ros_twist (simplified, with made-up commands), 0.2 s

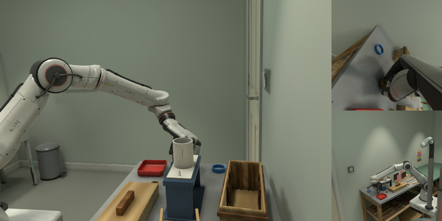R 568 349 841, -13 -40 -91, 95 -32 1, 9, tips 21 45 176, 23 85 178, 9 64 89, -15 60 80, -31 60 72. Camera 685 -520 1245, -18 96 -19, 98 17 -6

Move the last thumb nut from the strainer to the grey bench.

twist: {linear: {x: 0.000, y: 0.000, z: 0.000}, angular: {x: 0.00, y: 0.00, z: 0.00}}
gripper: {position: 0.010}
thumb: {thumb_x: -0.001, thumb_y: -0.021, thumb_z: 0.005}
index: {index_x: -0.001, index_y: 0.025, index_z: 0.005}
middle: {middle_x: 0.000, middle_y: 0.000, middle_z: 0.000}
ring: {ring_x: 0.000, ring_y: 0.000, ring_z: 0.000}
little: {little_x: 0.000, little_y: 0.000, little_z: 0.000}
